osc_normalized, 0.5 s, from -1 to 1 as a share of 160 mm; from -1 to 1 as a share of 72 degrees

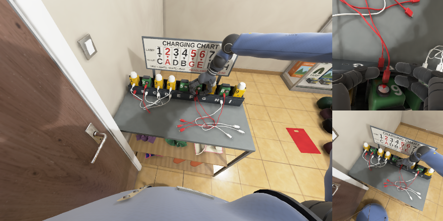R 775 -197 100, 0 32 -95, -1 95 32, 32, tips 0 -29 159, 15 26 160, -15 26 160. Base. Camera 133 -4 713, 62 2 -79, 3 -100 0

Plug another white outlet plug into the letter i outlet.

[-0.110, 0.013, 0.034, -0.003, 0.001, -0.003, 0.57, 0.000, 0.010, 0.001, 0.000, 0.000, 0.000, 0.000, -0.007, 0.003, 0.000, 0.000, 0.000]
